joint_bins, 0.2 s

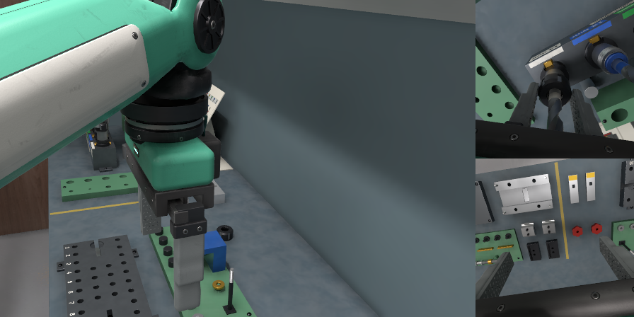R joints 127 76 -108 115 -75 103 -141, 461 -424 334, 0 0 -100, 0 100 0, 110. L joints 107 78 -116 90 -87 81 150, 535 588 150, 0 0 -100, 65 76 0, 41. Torso joints 692. Base. Camera 371 -747 568, 41 83 -38, 91 -42 6

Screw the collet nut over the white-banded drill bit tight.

128 128 128 128 128 127 128 255 132 128 122 128 129 126 73 72 129 128 128 128
